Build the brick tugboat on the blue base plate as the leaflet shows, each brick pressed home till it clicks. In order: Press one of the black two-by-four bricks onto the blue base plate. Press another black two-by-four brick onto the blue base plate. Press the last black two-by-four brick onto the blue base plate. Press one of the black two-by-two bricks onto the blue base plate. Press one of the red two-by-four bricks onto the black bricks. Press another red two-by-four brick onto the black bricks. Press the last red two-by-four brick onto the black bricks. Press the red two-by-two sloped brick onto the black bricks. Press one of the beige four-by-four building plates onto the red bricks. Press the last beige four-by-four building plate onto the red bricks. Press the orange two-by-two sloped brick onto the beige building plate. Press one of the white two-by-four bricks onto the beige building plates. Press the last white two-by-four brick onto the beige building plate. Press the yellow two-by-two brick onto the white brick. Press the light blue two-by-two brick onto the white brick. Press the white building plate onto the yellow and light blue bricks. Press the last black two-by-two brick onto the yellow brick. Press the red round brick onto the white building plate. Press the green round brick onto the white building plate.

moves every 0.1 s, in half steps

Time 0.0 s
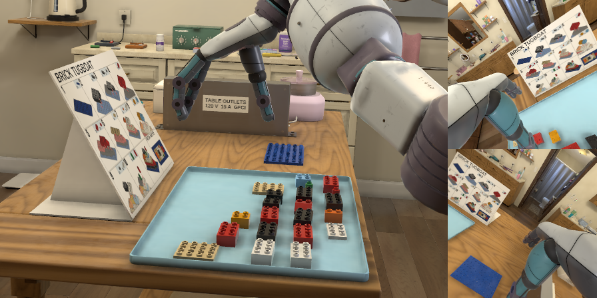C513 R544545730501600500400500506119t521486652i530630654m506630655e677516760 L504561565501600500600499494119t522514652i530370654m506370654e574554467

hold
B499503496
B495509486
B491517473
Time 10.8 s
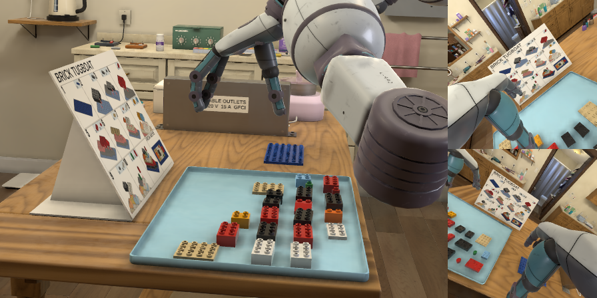C513 R569551662499600500401499516076t522490653i522619654m509554593e678508741 L511561583501600500597499475119t522514652i530370654m506370654e560554474

R494478465502500499500t500509501i500489500e461496492 L510500442500496500500
R490482447t500510500i500490500e439502489 L512500423500492500500
R488492428502498499500t500510500i500490500e420510485 L515500406500490500500
R486502414500498500500t500510500i500489500e404518479 L517502397500490500500
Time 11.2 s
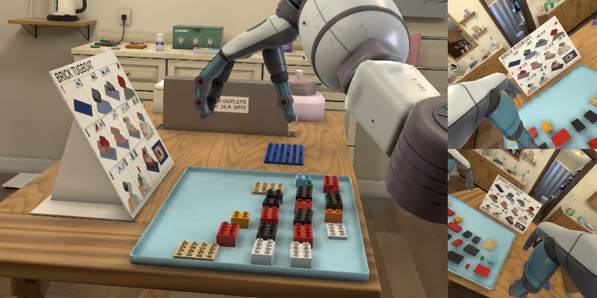C513 R567548649499600501401499515056t522503653i522605654m509554593e666509738 L514561565500600500598500481119t522514652i530370654m506370654e567554460

R485512408500498500500t500511500i500489500e400504467 L517500392499492498500
R485520408500498500500t500511500i500489500e411486462 L518500392499492498500
R486528409t500511500i500489500e419480459 L520500393499490498500
R488538413500498500500t500511500i500496500e420486456 L520500393500490500500
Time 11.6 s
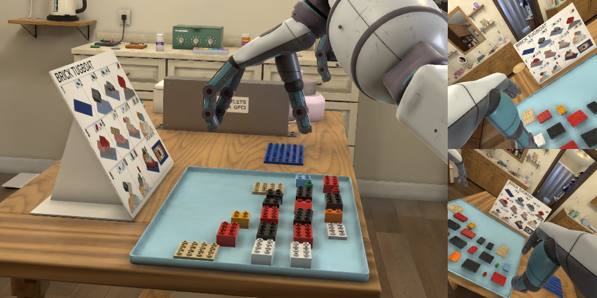C513 R564553629499600500401499514036t522516653i522591654m509554593e645507730 L518561541500600500599500488119t522514652i530370654m506370654e582552441

R487546417500496500500t500510500i501496500e421496455 L518500394500490500500
R487552422t500510500i501497500e425498454 L517498392501490497500
R487560426500498500500t500501500i500496500m500500499e428504456 L519502391501490497500
R488566433t500510499i501486498m500500497 L520500393500490500500
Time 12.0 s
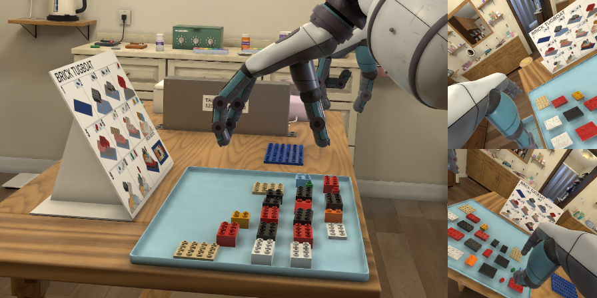C513 R561565612499600501401499512025t522525653i523588654m509554592e628507720 L522561517500600501600500495119t522514652i530370654m506370654e602548425

R490574443498498501500t500501500i500499500m500501500 L520500393500490500500
R492580451499496503500t500501500i500501500m500500501e445532464 L518500394499490498500
R494586463t500499500i499506501e453538471 L518498394499490498500
R495584471500498500500e461542479 L519498396500490500500
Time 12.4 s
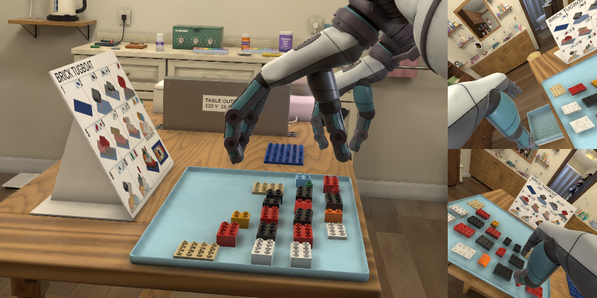C513 R560583602499600501401499510022t522528653i523586654m509554593e616514712 L526561494501600500600499503119t522514652i530370654m506370654e624541413

R498576481500498500500t500501500e472540487 L517500406500492500500
R499564489e481538493 L514500418500492500500e548480488
R498548496e488528497 L510498438500494500500e560476487
R498536501 L508502447e553474490
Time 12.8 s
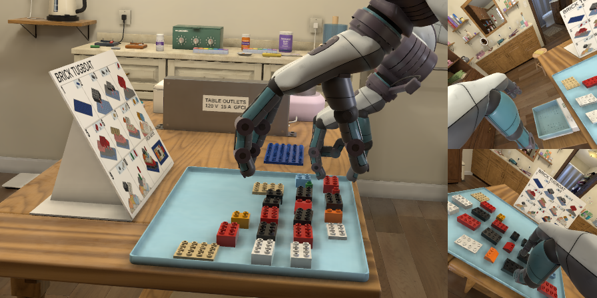C513 R559596600499600501400499510022t522529653i522587655m509554593e611521709 L529561478501600500600499508119t522514652i530370654m506370654e640535408

R500516500 L506502471500498500500e527484496
R502504499500498500500 L501500493e503496501
hold
hold
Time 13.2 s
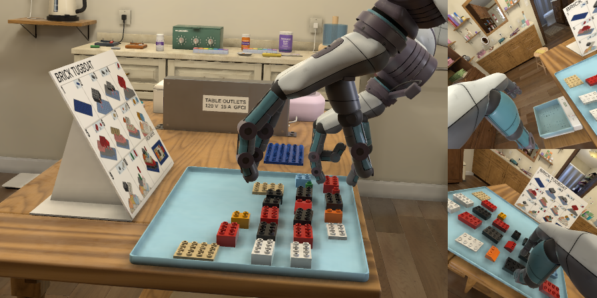C513 R559597600499600501400499509022t522529653i522587655m509554593e610523709 L529561476501600501600499508119t522514652i530370654m506370654e644533407

R499510503
R499520503498500501500
R500530504
R500532504
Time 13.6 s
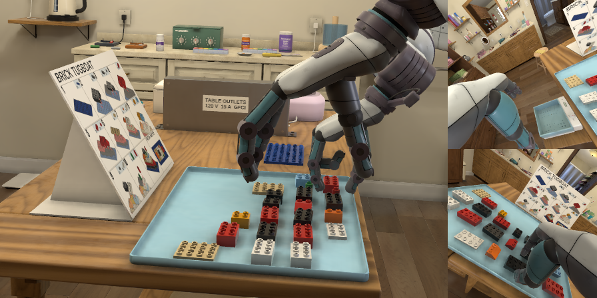C513 R559602601499600500400499509022t522529653i522587655m509554593e611526710 L529561476501600501600499508119t522514652i530370654m506370654e644533407

R499530503
R498526501e496508497
R500520500501498502500e498508501
R500512500e499506498
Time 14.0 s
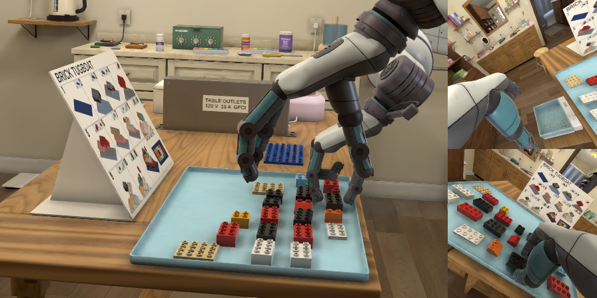C513 R559607601498600500400498508022t522529653i522587655m509554593e610529710 L529561476501600501600499508119t522514652i530370654m506370654e644533407

Le500500500
hold
hold
hold
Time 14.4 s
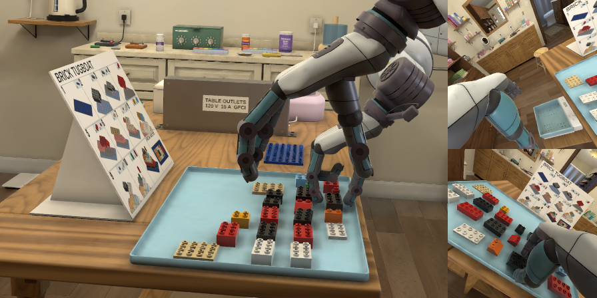C513 R559608601498600500400498508021t522529653i522587655m509554593e610530710 L529561476501600501600499508119t522514652i530370654m506370654e644533407

Rt500501500i500499500
Rt500504500i501496500
hold
Rt499504500i500496500
Rt500503500i500496500
Rt500504500i500496500
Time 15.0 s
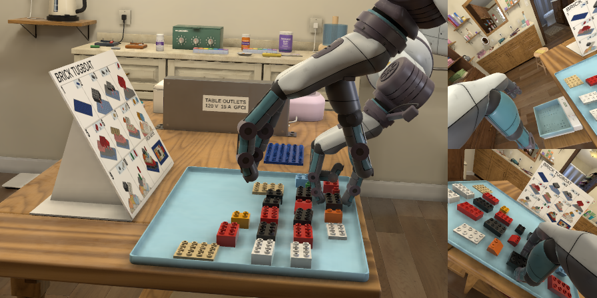C513 R559608601498600500400498508015t521533653i523583655m509554593e610530710 L529561476501600501600499508119t522514652i530370654m506370654e644533407

Rt501507498i501492498m500500499
Rt502517495i503483495m500500496
R500498500t502524493i504476492
R500486500t502524493m500500496
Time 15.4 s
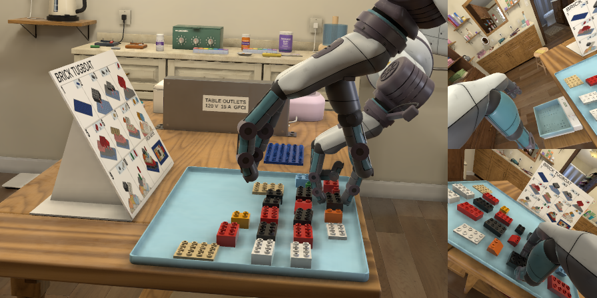C513 R559607601498600500400498508012t521535653i524581654m509554589e610530710 L529561476501600501600499508119t522514652i530370654m506370654e644533407

R499470503t502525493i503476492m500500496
R498454519m500500496e523466516
R496450539t503524493i504476492m500500496 Le500500500
R493458570e563478554
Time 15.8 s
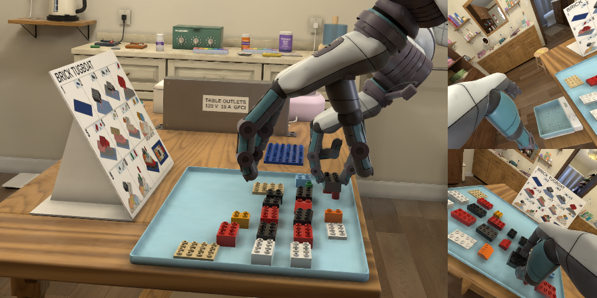C513 R558598607498600500400498508012t521535653i523581654m509554584e615524714 L529561476501600501600499508119t522514652i530370654m506370654e644532407

R490476596499502498500m500500496e585498568 Le496508502
R485480609e596500572
R488490610m500500497e598508566
R488496610500502500500m500501498e594514559
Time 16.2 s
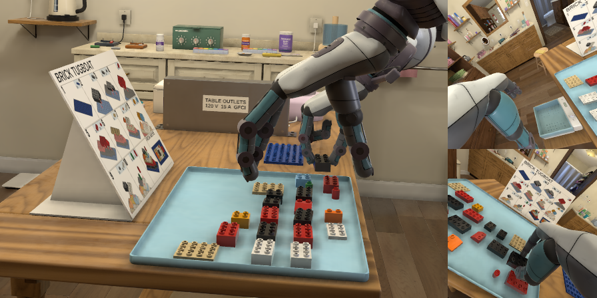C513 R556594630498600500400498509012t521535653i523581654m509554580e634524729 L529561476500600501600499508119t522514652i530370654m506370654e644533407

R485498609e591516552
R485500609e593512547
R488504610498502501500e586516537
R487504612e583516529
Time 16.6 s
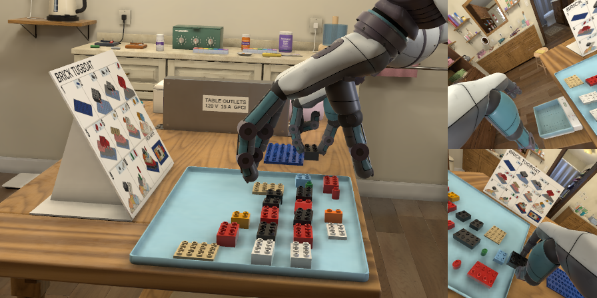C513 R553595654498600499401498510012t521535653i523581654m509555579e654528739 L529561476501600501600499508119t522514652i530370654m506370654e644533407

R486504611e576514526
R485506609501502502500e568516521
R485510609e561516517
R488514610e558516515
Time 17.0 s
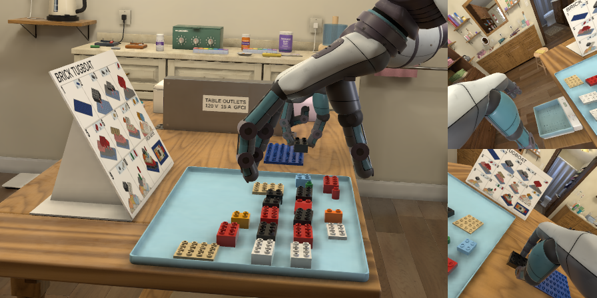C513 R550596678498600500401498511012t521535653i523581654m509555579e669531744 L529561476500600501600499508119t522514652i530370654m506370654e644533407

R489516607e549518510
R487520595500502500500e540512510
R489522578
R493524554
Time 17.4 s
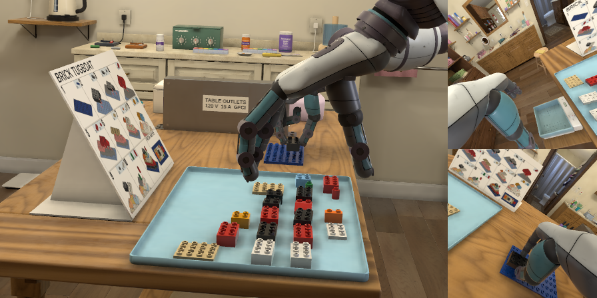C513 R547601698498600499401498511012t521535653i523581654m509555579e678534745 L529561476501600501600499508119t522514652i530370654m506370654e644533407

R497522530
R500514513
hold
hold
hold
